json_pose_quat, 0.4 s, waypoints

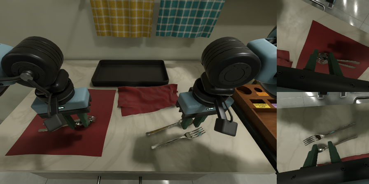R 413 -156 883, 0 -1 -100, -17 99 -1, 28. L 415 181 883, 0 0 -100, -17 99 0, 28. Base. Head 0 45. Camera 228 1 1203, 71 0 -71, 0 -100 0
{"right": {"position": [0.413, -0.156, 0.883], "rotation": [0.000, 0.084, -0.996, 0.004], "gripper": 0.028}, "left": {"position": [0.415, 0.181, 0.883], "rotation": [0.002, 0.085, -0.996, 0.000], "gripper": 0.028}, "base": [0.000, 0.000, 0.000], "head": [0.001, 0.784]}

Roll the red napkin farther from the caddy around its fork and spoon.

{"right": {"position": [0.413, -0.157, 0.883]}, "left": {"position": [0.415, 0.180, 0.883]}, "base": [0.000, 0.069, 0.000]}
